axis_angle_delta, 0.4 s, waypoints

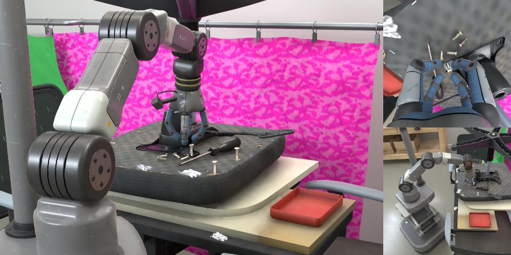R 302 428 178, -1 20 -98, 35 92 18, 29, tips 0 -23 122, 19 0 121, 0 19 121, -19 0 121. Camera 4 -882 533, 22 94 -24, 97 -24 -2

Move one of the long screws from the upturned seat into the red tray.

position: 0.1 0.7 0.0; rotation: 0.83 -0.50 0.25 0.1; gripper: 3.6; thumb: 0.0 -0.2 0.1; index: 0.6 0.0 0.2; middle: 0.0 0.6 0.2; ring: -0.6 0.0 0.2
